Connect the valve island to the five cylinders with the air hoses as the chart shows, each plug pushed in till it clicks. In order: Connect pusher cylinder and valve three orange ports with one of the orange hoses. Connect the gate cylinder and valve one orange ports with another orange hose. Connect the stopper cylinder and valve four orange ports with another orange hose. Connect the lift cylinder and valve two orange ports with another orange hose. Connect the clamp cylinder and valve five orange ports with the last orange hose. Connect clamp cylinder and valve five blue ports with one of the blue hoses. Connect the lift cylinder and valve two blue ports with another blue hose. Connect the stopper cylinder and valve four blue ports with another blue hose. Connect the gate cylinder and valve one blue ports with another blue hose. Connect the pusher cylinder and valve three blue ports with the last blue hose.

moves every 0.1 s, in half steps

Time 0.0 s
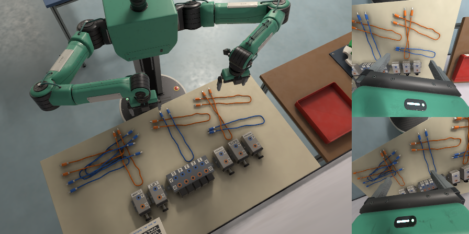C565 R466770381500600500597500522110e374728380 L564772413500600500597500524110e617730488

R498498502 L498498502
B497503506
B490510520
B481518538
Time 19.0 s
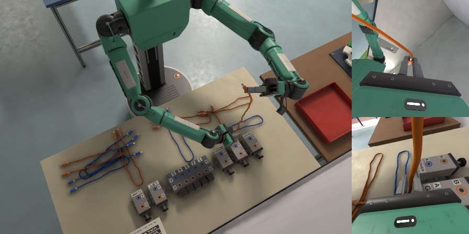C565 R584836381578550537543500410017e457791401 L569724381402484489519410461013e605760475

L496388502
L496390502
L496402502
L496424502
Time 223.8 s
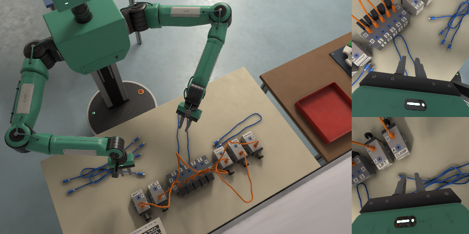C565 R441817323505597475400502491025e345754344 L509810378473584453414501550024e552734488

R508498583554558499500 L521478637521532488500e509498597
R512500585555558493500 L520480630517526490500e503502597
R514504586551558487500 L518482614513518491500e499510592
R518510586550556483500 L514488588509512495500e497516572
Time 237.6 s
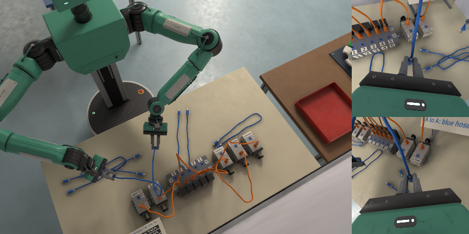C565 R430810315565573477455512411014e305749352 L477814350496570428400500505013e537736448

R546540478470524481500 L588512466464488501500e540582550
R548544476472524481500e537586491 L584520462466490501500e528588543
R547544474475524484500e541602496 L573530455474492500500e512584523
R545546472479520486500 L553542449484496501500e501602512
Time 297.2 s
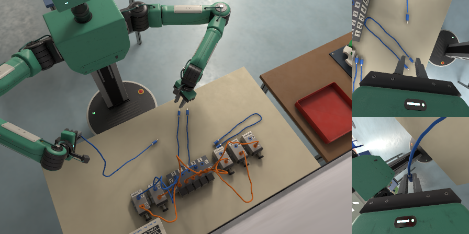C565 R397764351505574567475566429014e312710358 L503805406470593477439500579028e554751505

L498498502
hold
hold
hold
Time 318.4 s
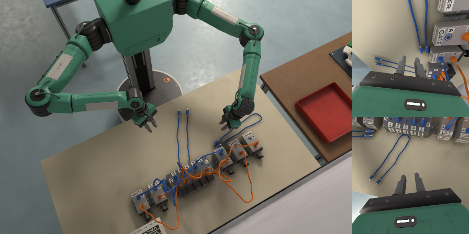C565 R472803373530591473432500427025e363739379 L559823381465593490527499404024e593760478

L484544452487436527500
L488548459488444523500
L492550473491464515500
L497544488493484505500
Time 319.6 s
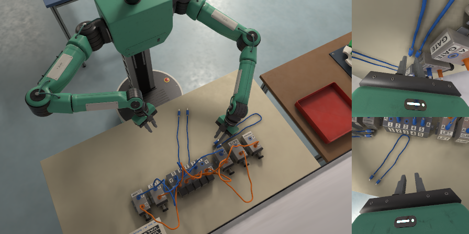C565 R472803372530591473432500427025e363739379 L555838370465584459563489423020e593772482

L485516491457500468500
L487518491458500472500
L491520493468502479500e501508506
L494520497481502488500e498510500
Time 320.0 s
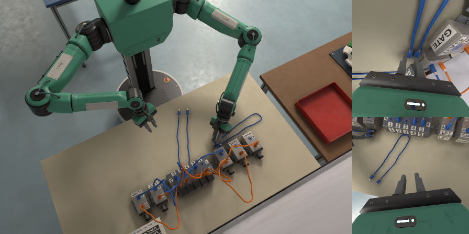C565 R472803373530591473432500427025e363739379 L552843368479576438557458429020e594772485

L496516500492500495500
L498510502
hold
hold
hold
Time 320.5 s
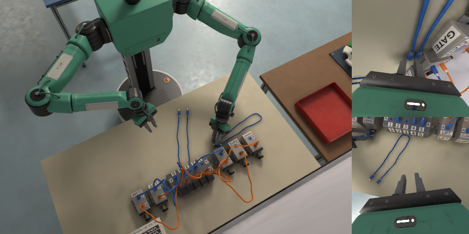C565 R472803373530591473432500427025e363739379 L552844368480575437557456430020e594773485

L500502502500500500492
hold
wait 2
L498500504
L495500508
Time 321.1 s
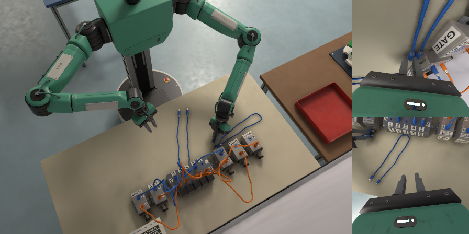C565 R472803373530591473432500427025e363739379 L552844368480575437557456430014e594773486

L493500509
L491500513
L491500513
L493500511
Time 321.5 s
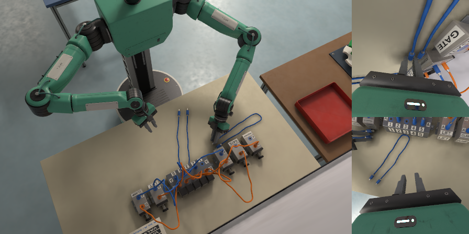C565 R472803373530591473432500427025e363739379 L551844370480575437557456430014e595774487

L495500508
hold
hold
hold
L498500504502500500510
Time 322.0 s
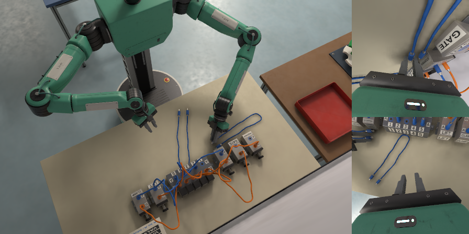C565 R472803373530591473432500427025e363739379 L550844371480575437557456430014e595774487

hold
hold
hold
L498496504504500502500
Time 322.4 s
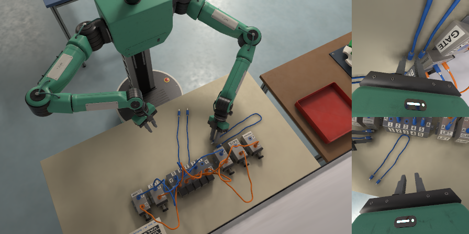C565 R472803373530591473432500427025e363739379 L550844371480575437557457430023e595774487

L499484506507500507500
L503476506515500511500
L507474509526502519500
L507478511534502525500
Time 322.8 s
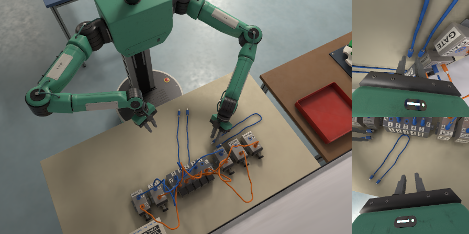C565 R472803373530591473432500427025e363739379 L551840372472581449561473425024e595771486

L509480511536502527500
L511482511530500525500
L511482509522500518500
L509488507515500511500
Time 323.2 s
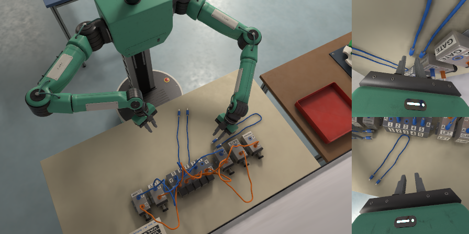C565 R472803373530591473432500427025e363739379 L554837374458584465563499422024e594770483

hold
hold
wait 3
L502498502
L504500502
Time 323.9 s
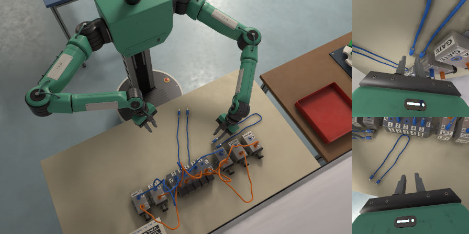C565 R472803373530591473432500427025e363739379 L554837374457584466563501422024e593770482

hold
hold
hold
L496504500
L494512497500502500500
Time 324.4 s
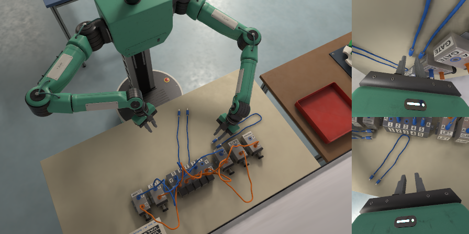C565 R472803373530591473432500427025e363739379 L554837374457584466563501422024e593771482

L492522495500504500500
L492528495
L494528497498502500500
L496526500
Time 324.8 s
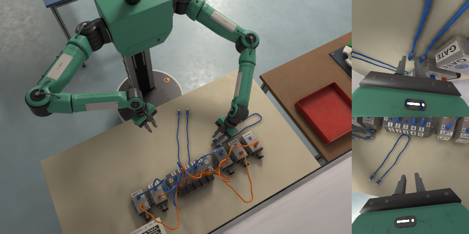C565 R472803372530591473432500427025e363739379 L553843372456584467561501421024e591774480

L496520500
L498514500
L500506502
hold
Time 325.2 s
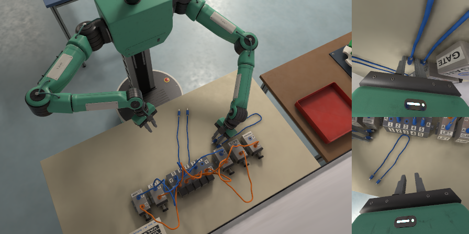C565 R472803373530591473432500427025e363739379 L553846372456584467561500421024e590776480

hold
L500500502500500500476
L500498502
L498496504
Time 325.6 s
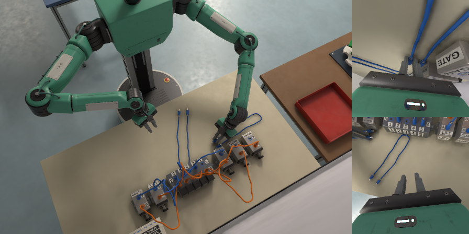C565 R472803372530591473432500427025e363739379 L553846372456584466561500421013e590776480

hold
hold
L500494502
L500474504
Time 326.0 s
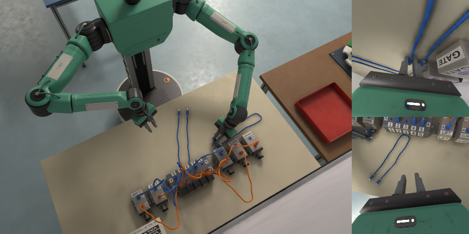C565 R472803373530591473432500427025e363739379 L553846372456584467561500421013e590776480

L501448512
L501418528498502498500
L502400546496504496500
L504390565487514493500e542440562
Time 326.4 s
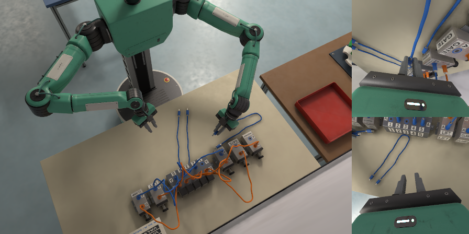C565 R472803372530591473432500427025e363739379 L553828379458584465559496419013e596767486

L505392577477522488500e545446582
L504394583469530485500
L500398582463536485500
L499398576457540486500
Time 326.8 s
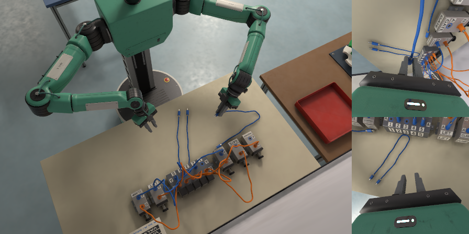C565 R472803373530591473432500427025e363739379 L554806396458579455538470413013e605758506

L498396568453542490500
L496392560448546497500
L493388550445548505500
L490384539447548513500
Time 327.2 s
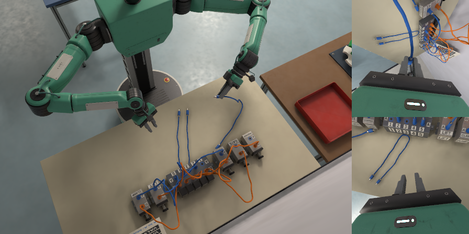C565 R472803373530591473432500427025e363739379 L553783407443560444510438422013e608757526

L489380531448548519500
L485376527451548528500
L484374523454548536500
L482370520460548540500e496526459
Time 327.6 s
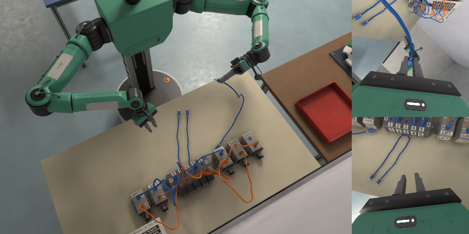C565 R472803373530591473432500427025e363739379 L550757413416527454503416446013e607762530

L480366522466546543500e493526443
L478362524474544544500e490526431
L473362528478542542500e489520427
L471360527485534537500
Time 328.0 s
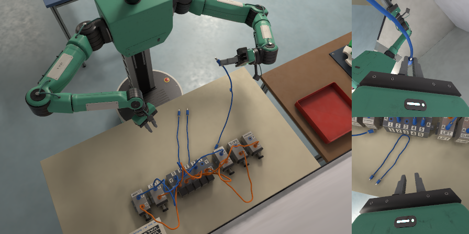C565 R472804373530592473432500427025e363739379 L546729418402494480514410460013e606766518

L471362527489526529500
L474368526495514516500
L478382520
L487408513
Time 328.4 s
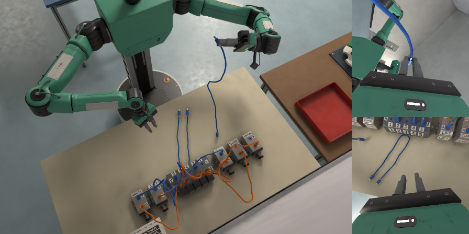C565 R472803373530591473432500427025e363739379 L541703423402484489519410461013e605761508

L493436505
L498466502
hold
hold
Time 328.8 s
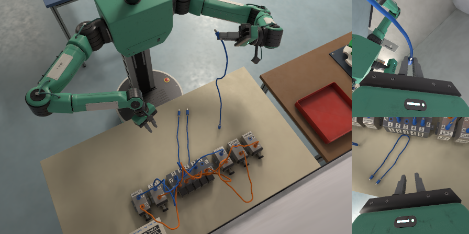C565 R472803372530591473432500427025e363739379 L541697423402484489519410461013e605757506

hold
hold
hold
hold
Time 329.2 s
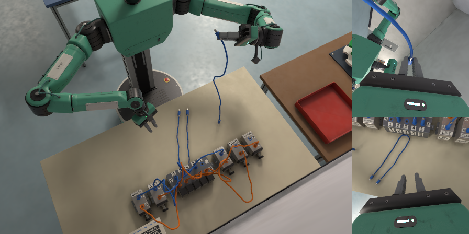C565 R472803373530591473432500427025e363739379 L541697423402484489519410461013e605757506

L496498502
hold
hold
hold
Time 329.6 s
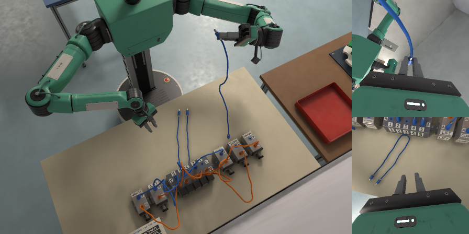C565 R472803373530591473432500427025e363739379 L540697423402484489519410461013e605757506

hold
hold
hold
hold
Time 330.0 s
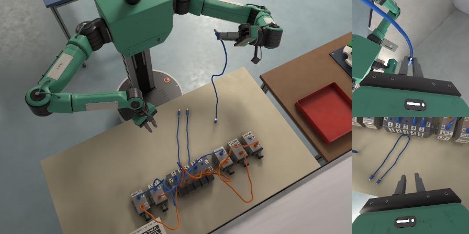C565 R472803373530591473432500427025e363739379 L540697423402484489519410461013e605757506

hold
hold
hold
hold
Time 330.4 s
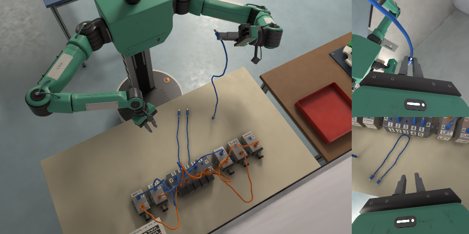C565 R472803373530591473432500427025e363739379 L540697423402484489519410461013e605757506

hold
hold
hold
R498498502500500500504 L498488502
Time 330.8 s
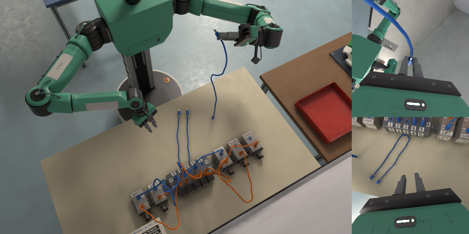C565 R472803373530591473432500427025e363739379 L540697423402484489519410461013e605757506

L498472502
L498452502
L498434502
L496420504
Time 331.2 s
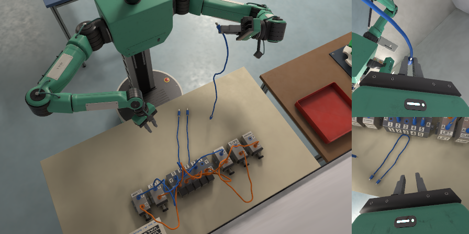C565 R472803373530592473432500427029e363739379 L541686422402484489519410461013e604752503

L496410504
L498404502e487440467
L498404502e485438468
L498408502e483442470
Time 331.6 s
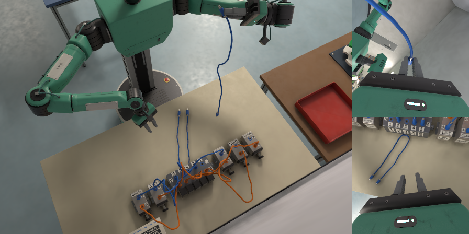C565 R472803373530592473432500427029e363739379 L540666423402484489519410461013e602740497

R496498502500498500500 L496418502
R476498498500492500500 L484434499
R452500496500482500500 L470454495
R428502493500466500500 L449474491
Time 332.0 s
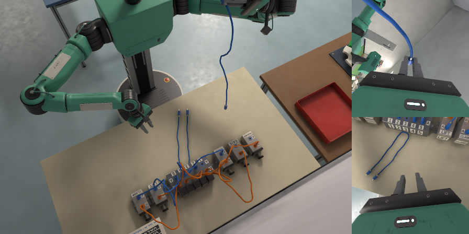C565 R465804372532592476440500420029e357740381 L537654421402484489519410461013e598731491

R415500490500450500500 L435488488
R412500492500440500500 L421496485
R414500492502436502500 L411498482
R416502492502434502500e433510550 L400500479
